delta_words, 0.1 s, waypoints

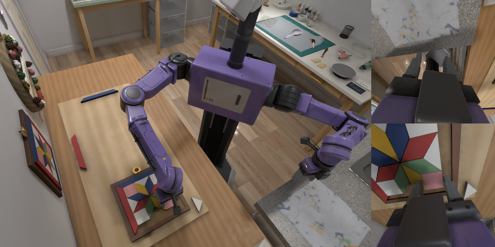R -2 892 325, 0 100 0, 86 0 51, 55. L 508 747 373, 0 100 0, -98 0 -18, 55. Base. Camera 934, 6 77 63, 100 -7 0

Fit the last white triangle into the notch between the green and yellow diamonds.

R right 30 up 30 cw 1 close 8 L right 0 tipaway 0 B500500500
